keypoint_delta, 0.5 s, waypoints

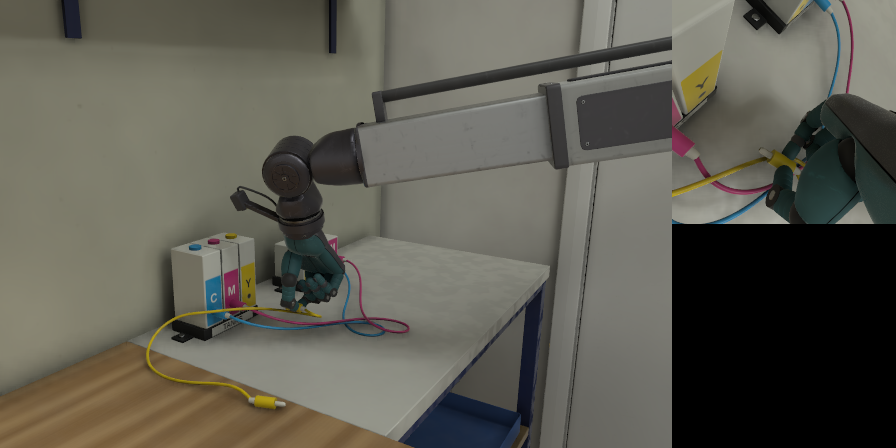R -56 346 821, -18 93 -32, 46 37 81, 0, tips 17 38 103, 19 58 103, 7 32 70, -8 29 64, -17 31 56. Base. Camera 378, 0 24 97, 100 0 0

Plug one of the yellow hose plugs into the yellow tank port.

R501503501495498502497499501t503519486i504482487m500500500r500500499l501500501 B500500500
